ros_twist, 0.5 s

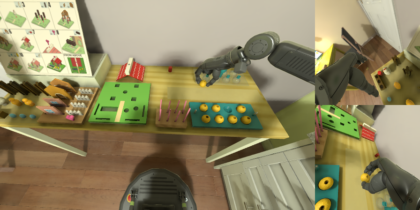R 555 -201 868, 0 0 -100, 57 82 0, 26, tips 15 27 124, 23 67 125, 6 67 125, -10 41 61, -21 40 55. L 417 722 957, 0 0 -100, -8 -100 0, 96, tips 15 12 123, 21 -106 124, 4 -106 125, -13 -107 122, -28 -104 102. Base. Camera 164 3 1237, 57 2 -82, 2 -100 0

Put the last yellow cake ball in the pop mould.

right_twist: {linear: {x: -0.162, y: -0.145, z: -0.005}, angular: {x: 0.00, y: 0.00, z: -0.25}}
right_gripper: {position: 0.011}
right_thumb: {thumb_x: 0.000, thumb_y: 0.000, thumb_z: 0.000}
right_index: {index_x: 0.000, index_y: 0.000, index_z: 0.000}
right_middle: {middle_x: 0.000, middle_y: 0.000, middle_z: 0.000}
right_ring: {ring_x: 0.000, ring_y: 0.000, ring_z: 0.000}
right_little: {little_x: 0.000, little_y: 0.000, little_z: 0.000}
left_twist: {linear: {x: 0.000, y: 0.001, z: -0.001}, angular: {x: 0.00, y: 0.00, z: 0.00}}
left_gripper: {position: 0.096}
left_thumb: {thumb_x: 0.000, thumb_y: 0.000, thumb_z: 0.000}
left_index: {index_x: 0.000, index_y: 0.000, index_z: 0.000}
left_middle: {middle_x: 0.000, middle_y: 0.000, middle_z: 0.000}
left_ring: {ring_x: 0.000, ring_y: 0.000, ring_z: 0.000}
left_little: {little_x: 0.000, little_y: 0.000, little_z: 0.000}
cmd_vel: {linear: {x: 0.000, y: 0.000}, angular: {z: 0.000}}
